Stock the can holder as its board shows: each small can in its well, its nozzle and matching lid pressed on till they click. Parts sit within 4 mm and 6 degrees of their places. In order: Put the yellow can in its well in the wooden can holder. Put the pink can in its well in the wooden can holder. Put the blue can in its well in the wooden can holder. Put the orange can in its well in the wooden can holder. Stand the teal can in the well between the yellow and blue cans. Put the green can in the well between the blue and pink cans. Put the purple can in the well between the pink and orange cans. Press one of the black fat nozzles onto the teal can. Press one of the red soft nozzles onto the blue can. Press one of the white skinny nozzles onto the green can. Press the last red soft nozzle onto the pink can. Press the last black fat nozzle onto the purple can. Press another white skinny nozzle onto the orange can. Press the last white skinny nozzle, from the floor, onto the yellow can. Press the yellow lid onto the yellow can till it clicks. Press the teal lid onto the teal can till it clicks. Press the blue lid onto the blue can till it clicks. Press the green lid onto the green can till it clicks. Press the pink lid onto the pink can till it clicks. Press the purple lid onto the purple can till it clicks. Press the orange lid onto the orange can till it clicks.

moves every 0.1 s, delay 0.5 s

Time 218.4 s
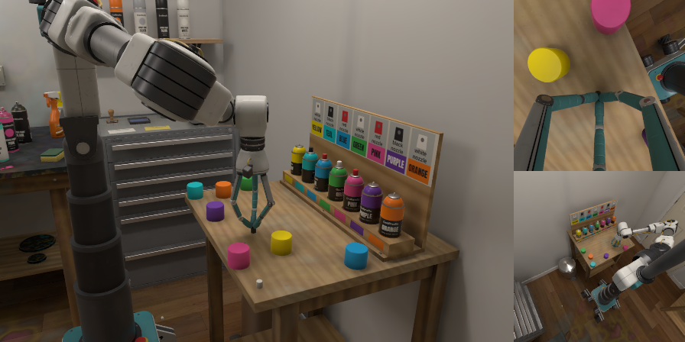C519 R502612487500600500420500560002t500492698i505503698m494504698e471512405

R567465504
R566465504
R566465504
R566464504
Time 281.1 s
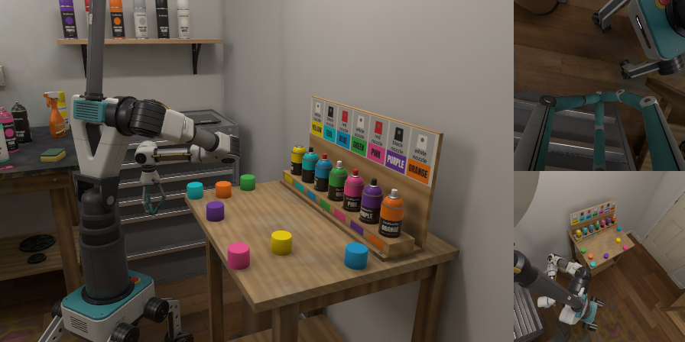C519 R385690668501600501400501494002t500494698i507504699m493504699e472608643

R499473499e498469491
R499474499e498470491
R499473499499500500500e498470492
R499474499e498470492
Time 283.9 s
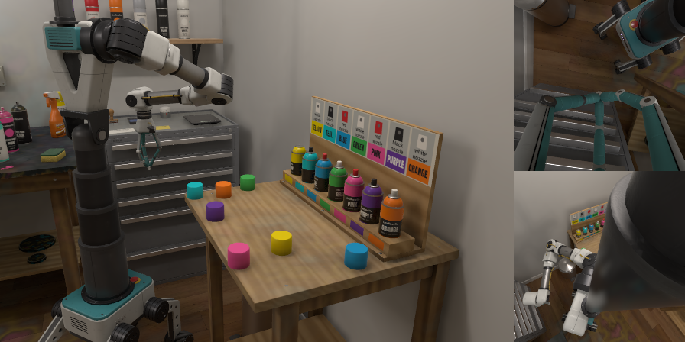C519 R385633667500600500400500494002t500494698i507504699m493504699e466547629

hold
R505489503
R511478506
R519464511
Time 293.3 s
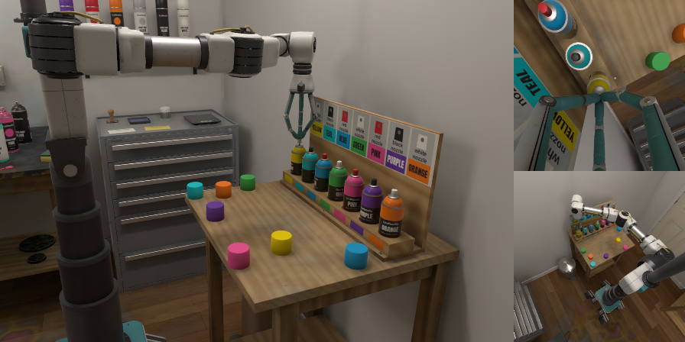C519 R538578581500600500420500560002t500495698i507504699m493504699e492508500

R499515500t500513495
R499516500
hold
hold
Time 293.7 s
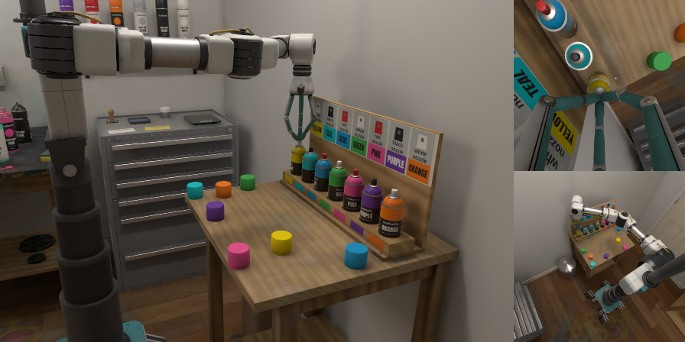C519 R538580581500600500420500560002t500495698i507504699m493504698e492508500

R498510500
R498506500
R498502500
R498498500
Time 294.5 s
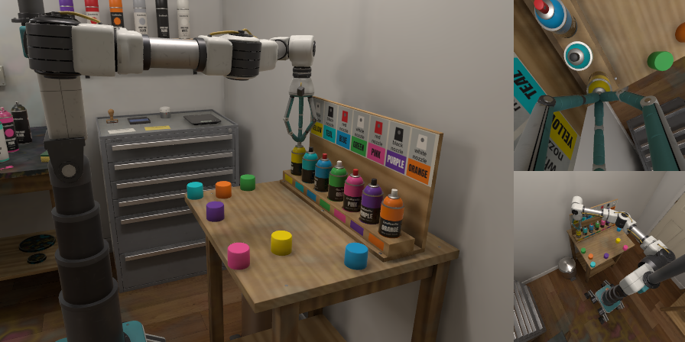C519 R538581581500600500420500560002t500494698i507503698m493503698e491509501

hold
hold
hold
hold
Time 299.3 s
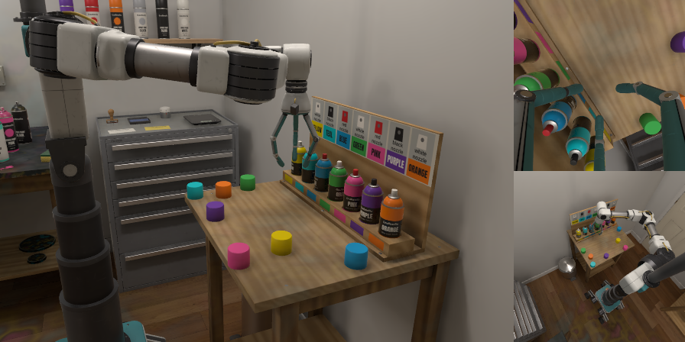C519 R529586531501600500420500560062t500463699i532519699m468519700e498514444

R486516433
R486516433
R486518436
R487518441
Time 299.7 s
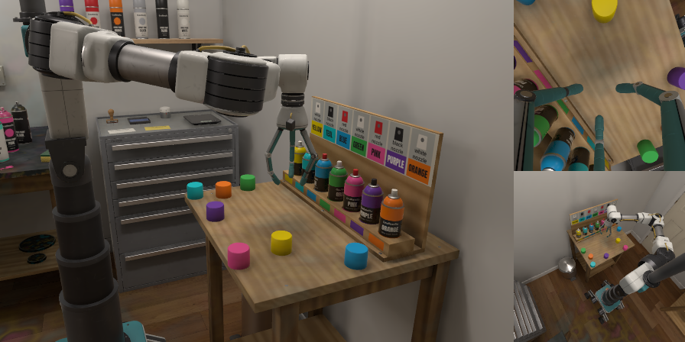C519 R525592509501600500420500560062t500463699i532519699m468519700e491515423

R489521457
R493521473
R496516488
hold
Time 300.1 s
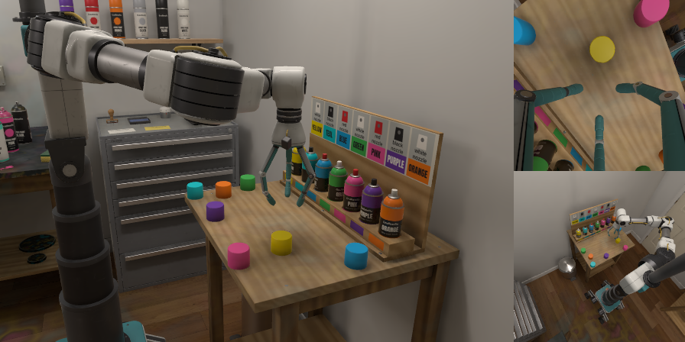C519 R521597488500600500420500560062t500463699i532519699m468519700e481514405

hold
hold
hold
hold
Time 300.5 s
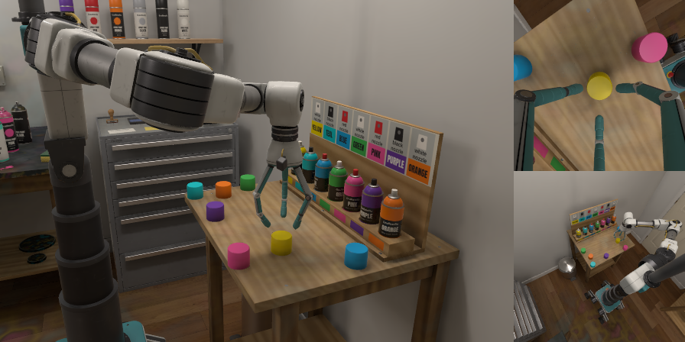C519 R518604472500600500420500560062t500463699i532519699m468519700e472514394

hold
hold
R499498502
hold
hold
R499499501
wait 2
R498509501
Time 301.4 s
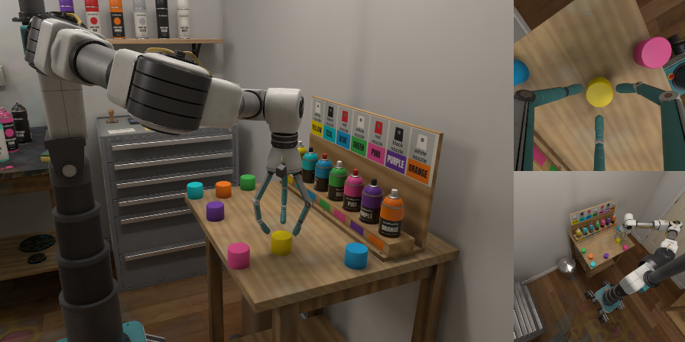C519 R518606471500600500420500560062t500463699i532519699m468519700e472515394

R498518501
R498524501
R499523501
R499516501
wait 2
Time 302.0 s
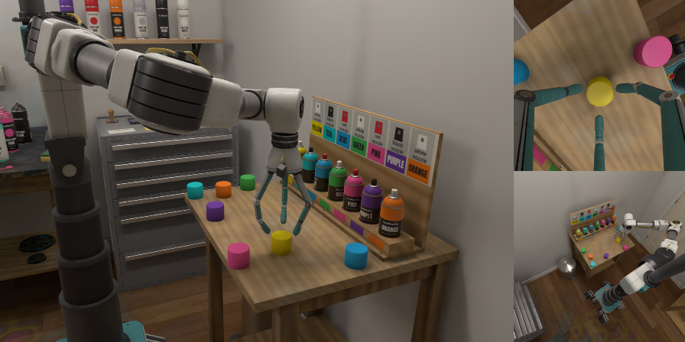C519 R518607471500600500420500560062t500463699i532519699m468519700e472515394

hold
hold
Rt500503500i498498500m503499500
Rt500505500i496497500m505497500
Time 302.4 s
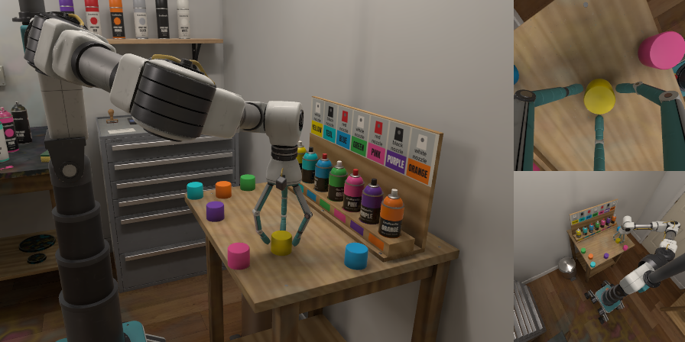C519 R518614471500600500420500560062t500463699i532519699m468519700e472517395

Rt500505500
Rt500505500i496498500m505497500
Rt500505500i495498500m505497500
Rt500501500i499500500m505497500
Rt500503499i496497499m504498499
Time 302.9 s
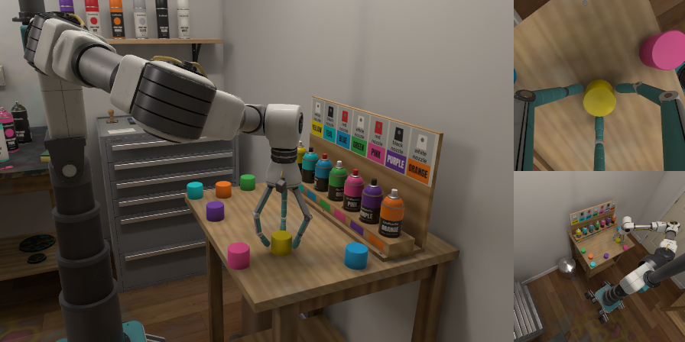C519 R518615471500600500420500560061t500464699i532518699m468518700e472518395

Rt500510497i488492496m512493496
Rt500516496i480488494m519489494
Rt500517495i478487493m521488493
Rt500516496
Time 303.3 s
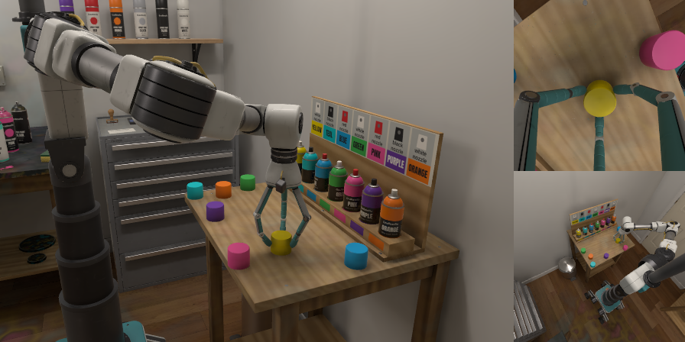C519 R518615471500600500420500560049t500470700i528516700m474515700e472518395

hold
Rm520487493
hold
hold
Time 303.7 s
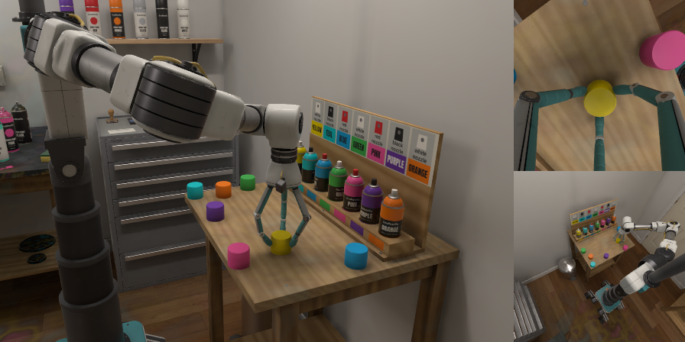C519 R518615471500600500420500560046t500471699i527515699m476514699e472518395

R500493510
R502487521
R506480537e520499522
R508475550
R510472559
R510471564
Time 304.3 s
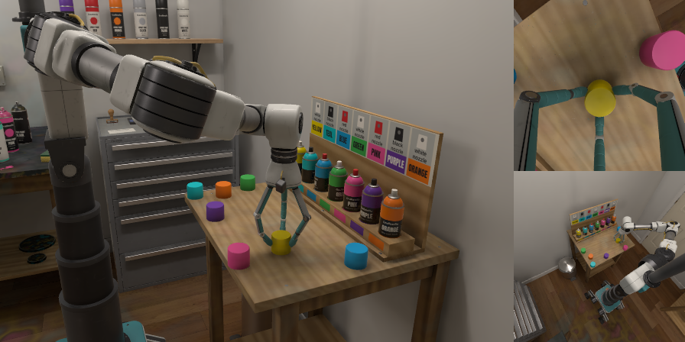C519 R518615471500600500420500560044t500472698i526515699m476514699e472518395

R510471566
R511470567
R510470567500499500500
R510470567e526493557
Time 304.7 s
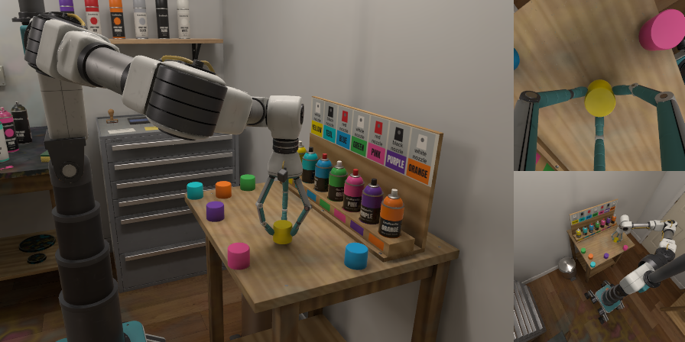C519 R520610480500600500420500560044t500472698i526515699m476514699e478518401

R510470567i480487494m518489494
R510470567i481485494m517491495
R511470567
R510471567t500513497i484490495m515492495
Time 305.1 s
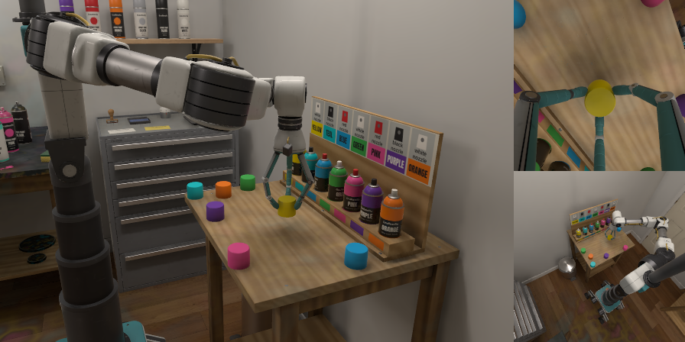C519 R523602500500600500420500560044t500472698i526515699m476514699e488518417

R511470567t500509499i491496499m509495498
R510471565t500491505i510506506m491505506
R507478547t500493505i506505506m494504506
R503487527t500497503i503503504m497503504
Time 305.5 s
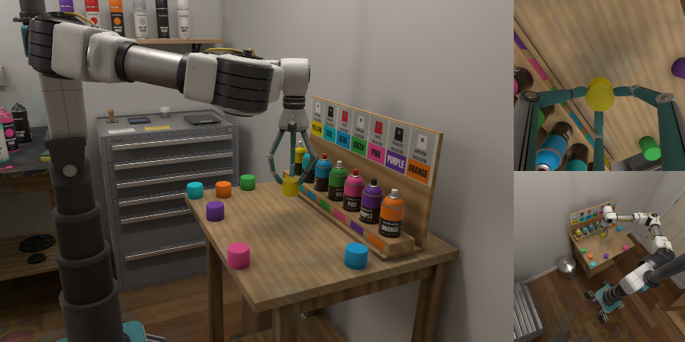C519 R527593521500600500420500560027t500479697i518512697m484508697e496516436

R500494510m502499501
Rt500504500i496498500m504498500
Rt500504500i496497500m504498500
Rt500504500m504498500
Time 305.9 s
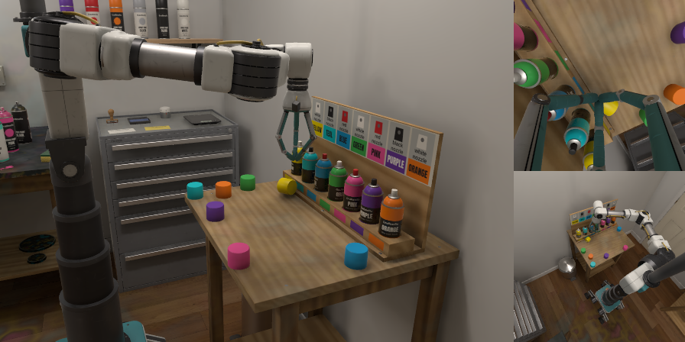C519 R531584542499600500420500560004t500489696i507503695m494503695e499513457

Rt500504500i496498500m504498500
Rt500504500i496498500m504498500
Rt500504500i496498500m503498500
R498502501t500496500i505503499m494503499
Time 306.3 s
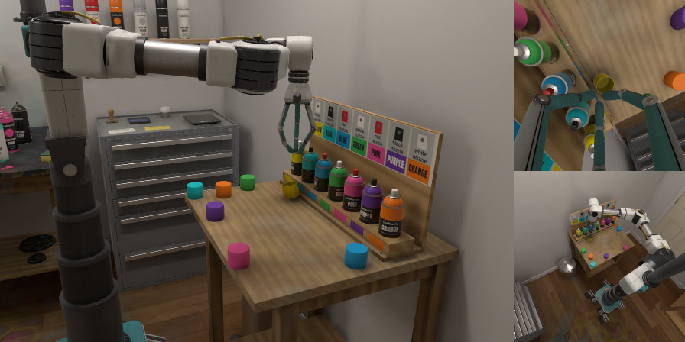C519 R532581549500600500420500560010t500487699i509506699m492505699e500512463

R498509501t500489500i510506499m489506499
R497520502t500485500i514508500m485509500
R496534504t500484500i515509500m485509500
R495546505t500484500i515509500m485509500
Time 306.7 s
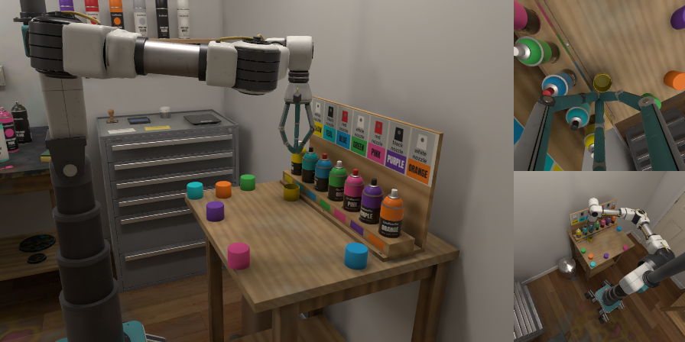C519 R532581549500600500420500560000t500492699i506503700m495503700e500512463

R494553505t500486500i512507500m488507500
R495550504
R495541504
R497529503
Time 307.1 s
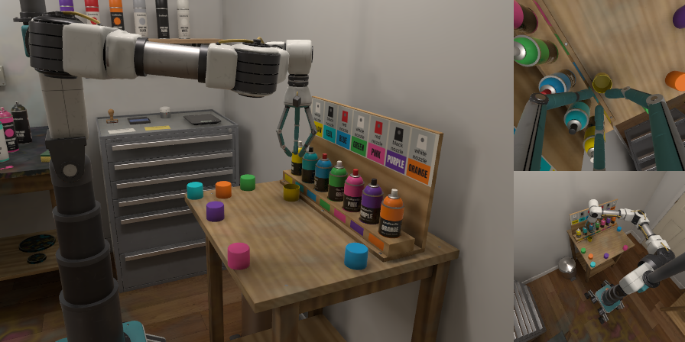C519 R532585549500600500420500560029t500479700i518510700m482510700e500513463

R497517501
R498507501
hold
hold
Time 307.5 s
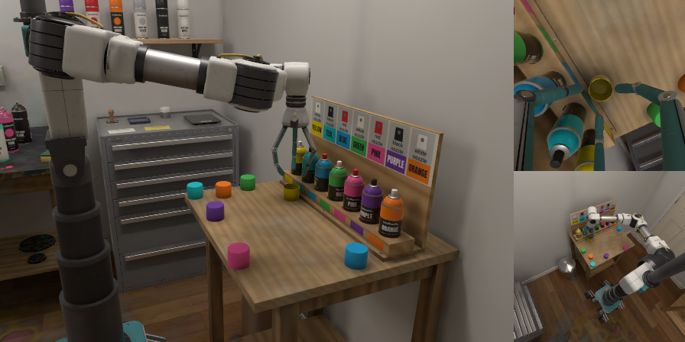C519 R531600551500600500420500560060t500463699i531518699m469518700e498521465

hold
R498509501e499502500
R498518500
R497524500
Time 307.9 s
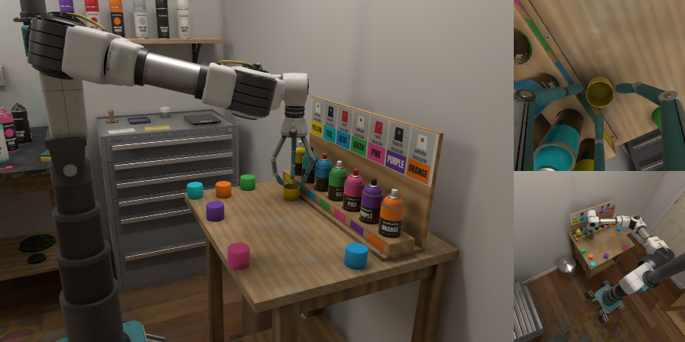C519 R530606551500600500420500560061t500463699i532518699m468518700e497525466

R498523501
R498516500
hold
hold
hold
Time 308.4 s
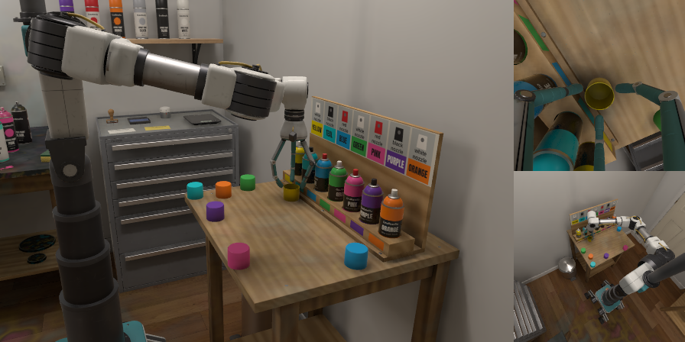C519 R530610551500600500420500560061t500463699i532518699m468518700e497526466

hold
R499499501t500503500i498499500m502499500
Rt500505500i496498500m504497500
Rt500505500i496498500m504497500
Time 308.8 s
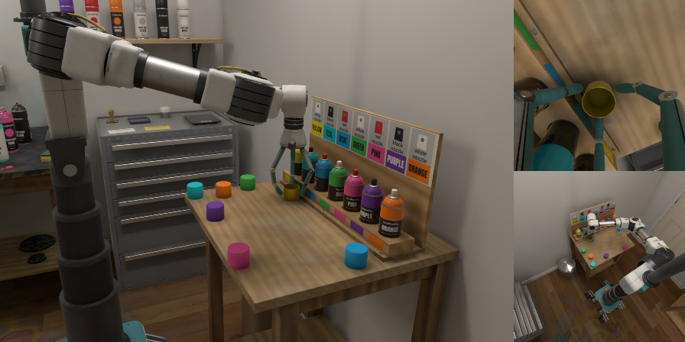C519 R530615551500600500420500560061t500463699i532518699m468518700e497528467

Rt500505500i496498500m504498500
Rt500505500i496497500m505498500
Rt500505500i496497500m505498500
Rt500503499i495497499m504497499
Rt500509497i487493496m512492496
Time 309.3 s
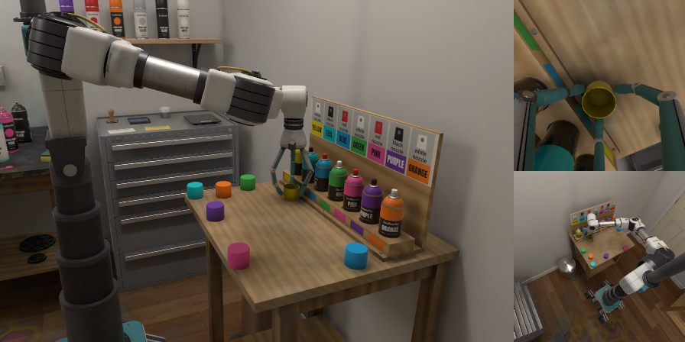C519 R530615551500600500420500560055t500466700i529517700m471517700e496529467

Rt500516495i480488493m520488493
Rt500517495i479488493m521488493
Rt500516496
hold
hold
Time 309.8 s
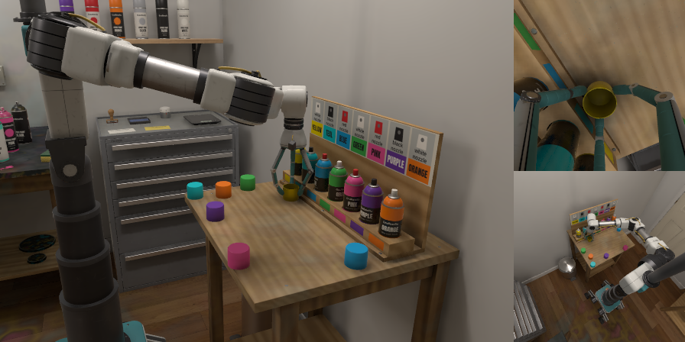C519 R530615551500600500420500560048t500470700i527516700m474516700e496529467

R495490495
R490483488
R482482473
R475489459500501500500
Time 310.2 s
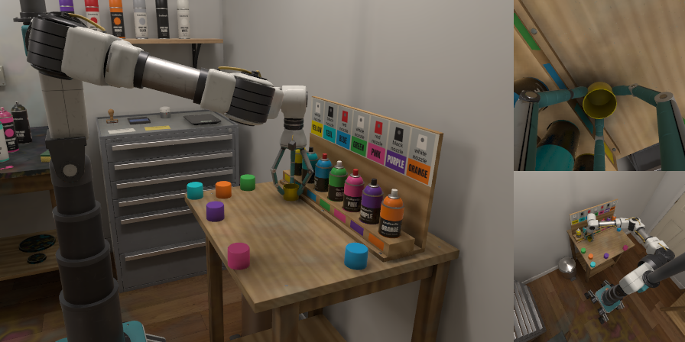C519 R530615551500600500420500560045t500472698i525515699m475514699e496529467

R472496450
R473502451e494499446
R479508464
R487513479
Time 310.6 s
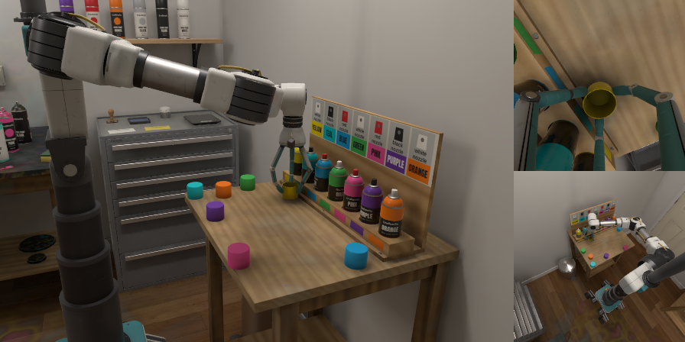C519 R529613549500600500420500560045t500472698i525515699m475514699e497528465

R493512491i483491495m518484494
hold
Rm518483493
hold
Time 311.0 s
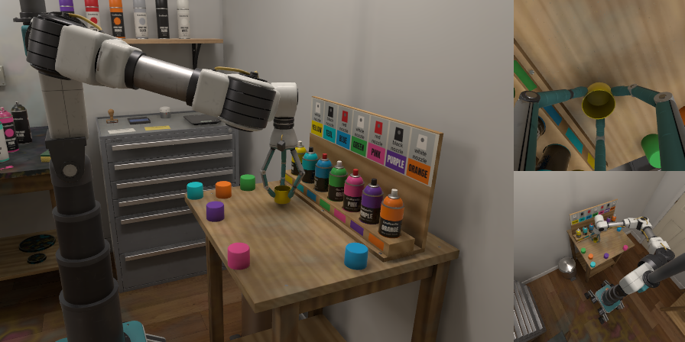C519 R521612535500600500420500560044t500472698i523514698m476517699e496527449

hold
Rt500511498i488494497m514487496
Rt500504499i496498499m505496499
Rt500499500i501500500m500501500
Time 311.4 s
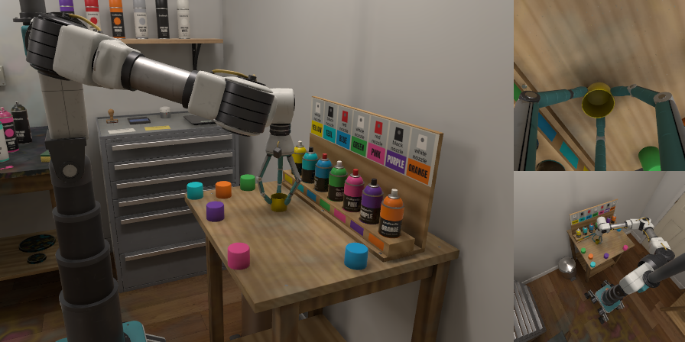C519 R519615531500600500420500560043t500472698i523513698m476517699e495528443

Rt500499500i501501500m499501500
Rt500499500i502501500m499500500
Rt500498500i502501500m499500500
Rt500494500i506503500m496501500
Rt500487501i511506501m489504500
Rt500487501i513507501m488505500
hold
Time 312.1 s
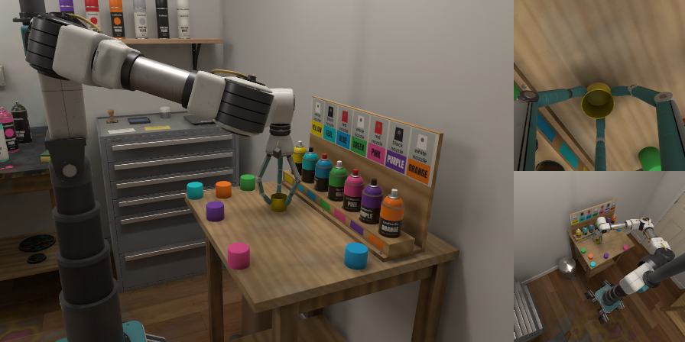C519 R519615531500600500420500560048t500470699i524514698m473518699e495528443

hold
Ri502501500
hold
R499498501
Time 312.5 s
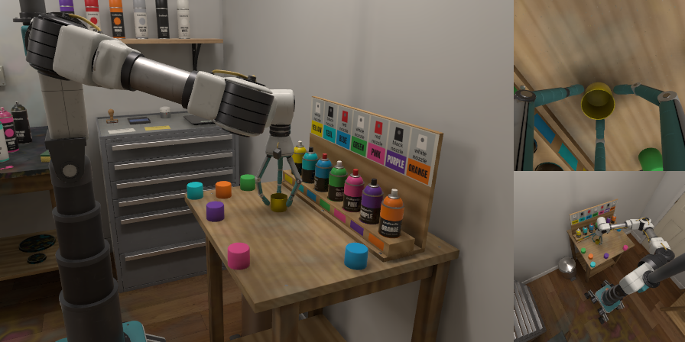C519 R519615531500600500420500560061t500462699i531518699m468520699e495528443

R499497501
R499494501
R499490500
R498481500
R498474500
R499471501
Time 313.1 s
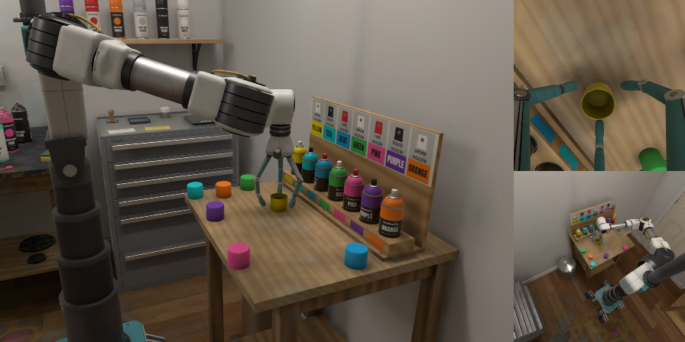C519 R519615531500600500420500560080t500454700i540523699m460523699e495528443

R499473501
R499482501
R498490500
hold
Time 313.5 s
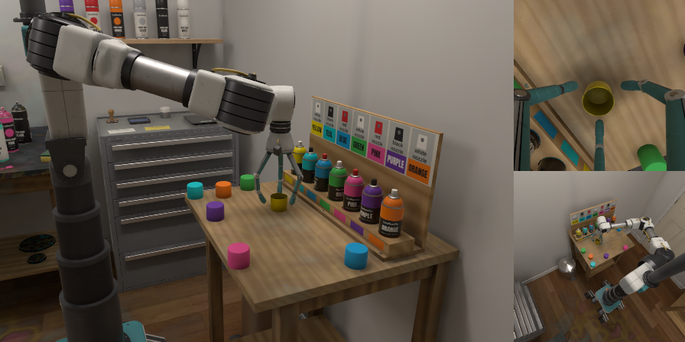C519 R519612531500600500420500560080t500454700i540523699m460523699e495527443

hold
hold
R509501505
R518505509
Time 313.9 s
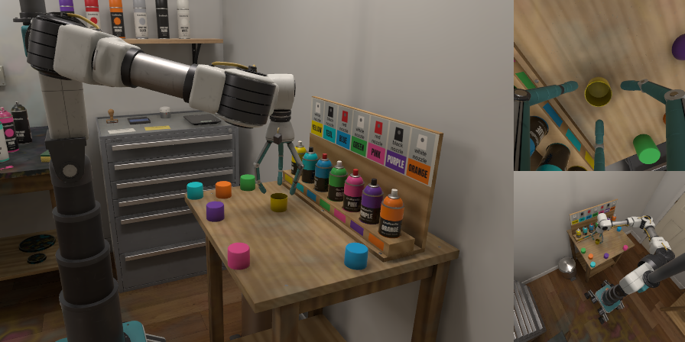C519 R519605531500600500420500560080t500454700i540523699m460523699e496524442

R522509511
R519511510
R511512507
R505511503
R500511501
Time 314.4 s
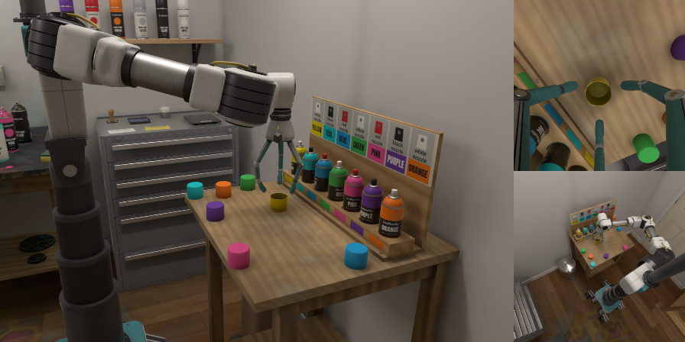C519 R519604531500600500420500560080t500454700i540523699m460523699e496524443

R497509500
R493506498
R490502497e499499493
R487500495
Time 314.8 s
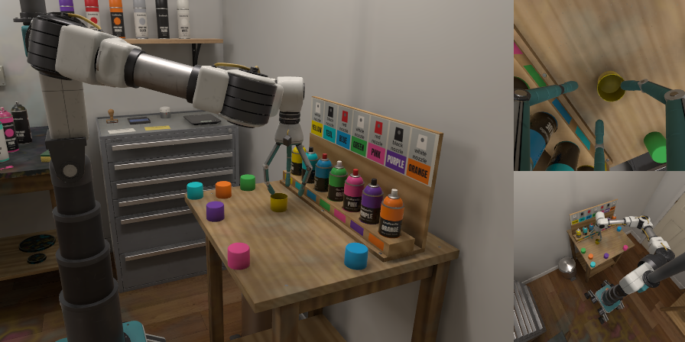C519 R526608534499600500420500560080t500454700i540523699m460523699e497525448

R486500495
R486501495
R487503495
R487504495
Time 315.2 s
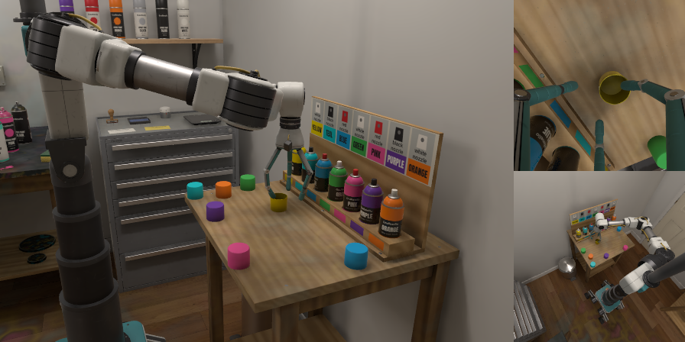C519 R526611534500600500420500560080t500454700i540523699m460523699e496527448

R487505496
R488506496
R488507496
R489508496
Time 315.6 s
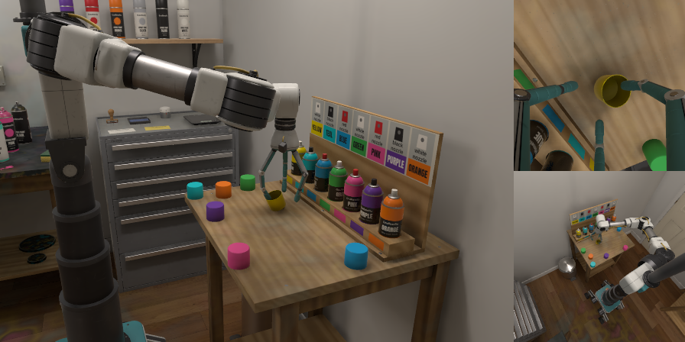C519 R522611532500600500420500560080t500454700i540523699m460523699e496526445

R489507496
R488504496
R487500496
R488491497
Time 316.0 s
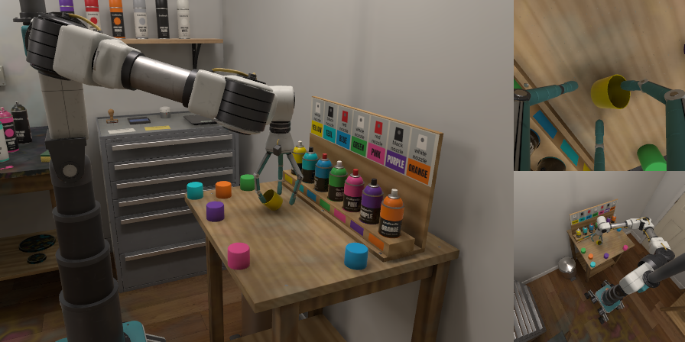C519 R518613531500600500420500560080t500454700i540523699m460523699e495528443

R490481497
R493472498
R495467499
R496466499
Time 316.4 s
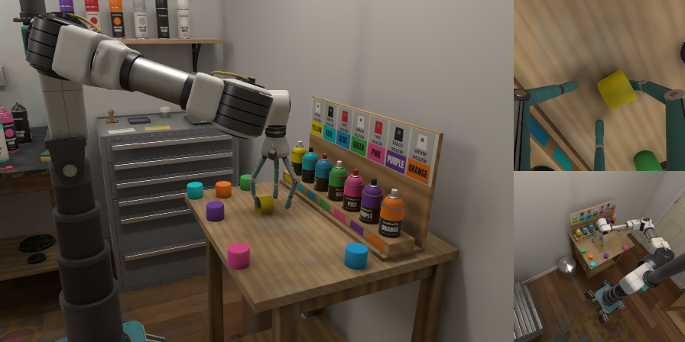C519 R515616529500600500420500560080t500454700i540523699m460523699e494529441

R497469500
R498478500
R498487500
hold
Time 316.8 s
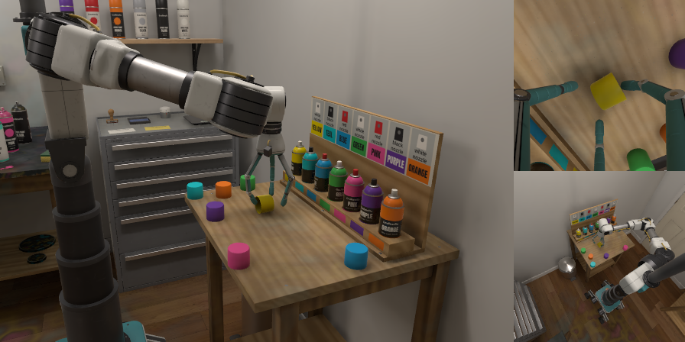C519 R512612528500600500420500560080t500454700i540523699m460523699e494527439

hold
hold
hold
R507505504
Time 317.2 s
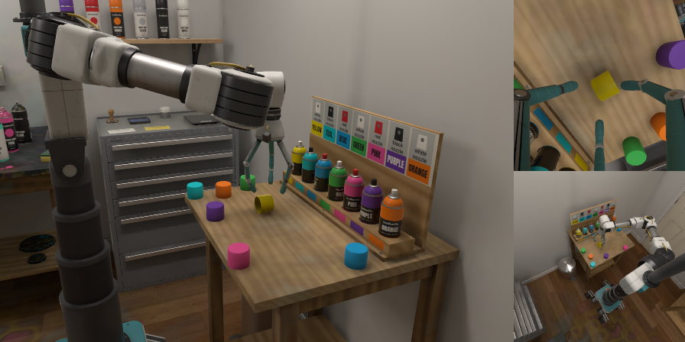C519 R512602528500600500420500560080t500454700i540523699m460523699e495524438

R513510507e501502506
R513515507e501503508
R509514505
R502512501
R496509499
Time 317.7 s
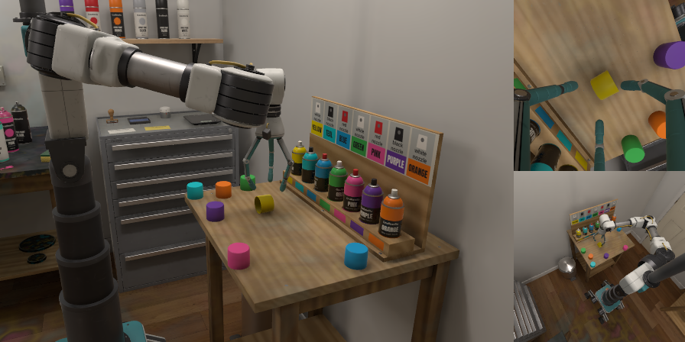C519 R511601528500600500420500560080t500454700i540523699m460523699e495523438

R491505497
R487503496
R485502494
R485503494
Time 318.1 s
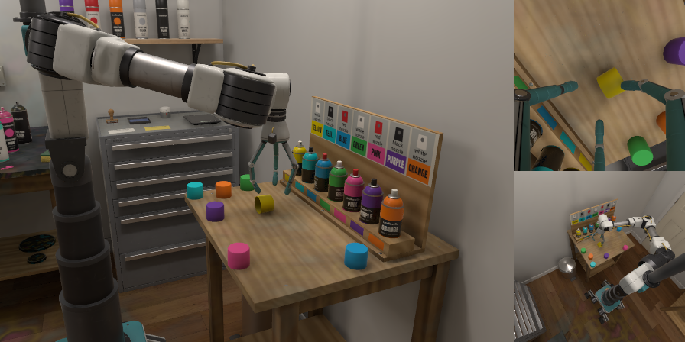C519 R515605530500600500420500560080t500454700i540523699m460523699e495524441

R485504494
R485504495
R486505495
R486506495
